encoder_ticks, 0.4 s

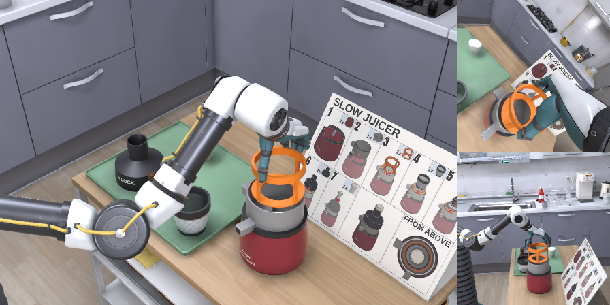R joints 51 64 72 60 -90 -12, 476 -649 270, 3 0 -100, 100 -9 2, 96, tips 16 -17 120, 21 103 125, 4 104 125, -13 101 122, -28 99 105. Torso joints 309. Base. Camera -437 -956 1049, 71 32 -62, 41 -91 0
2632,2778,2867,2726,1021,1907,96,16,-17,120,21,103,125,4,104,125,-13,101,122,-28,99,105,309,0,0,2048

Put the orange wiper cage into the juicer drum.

2524,2838,2898,2835,1123,1951,91,15,-11,121,21,100,126,4,101,126,-13,98,122,-28,99,106,309,0,0,2048
